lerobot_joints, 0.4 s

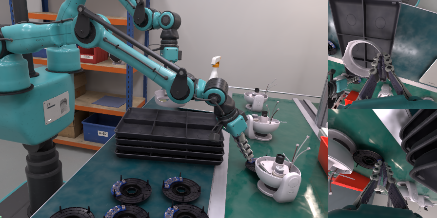R joints 1 80 116 18 61 -42, 898 -129 45, 48 25 -84, -57 82 -8, 2. L joints -13 33 128 6 85 41, 583 18 184, 5 -12 -99, -46 88 -13, 1. Torso joints 147. Camera 805 -972 477, -21 91 -34, 97 25 5
{"right_j1.pos": 1.2, "right_j2.pos": 79.8, "right_j3.pos": 116.0, "right_j4.pos": 17.5, "right_j5.pos": 61.3, "right_j6.pos": -41.8, "right_grip.pos": 2, "left_j1.pos": -13.5, "left_j2.pos": 33.1, "left_j3.pos": 127.7, "left_j4.pos": 6.2, "left_j5.pos": 85.3, "left_j6.pos": 40.6, "left_grip.pos": 1, "t1.pos": 147.2}

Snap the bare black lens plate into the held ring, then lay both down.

{"right_j1.pos": 2.0, "right_j2.pos": 76.7, "right_j3.pos": 109.9, "right_j4.pos": 25.0, "right_j5.pos": 68.4, "right_j6.pos": -60.8, "right_grip.pos": 0, "left_j1.pos": -10.5, "left_j2.pos": 34.1, "left_j3.pos": 127.9, "left_j4.pos": 6.2, "left_j5.pos": 87.3, "left_j6.pos": 21.0, "left_grip.pos": 0, "t1.pos": 147.2}
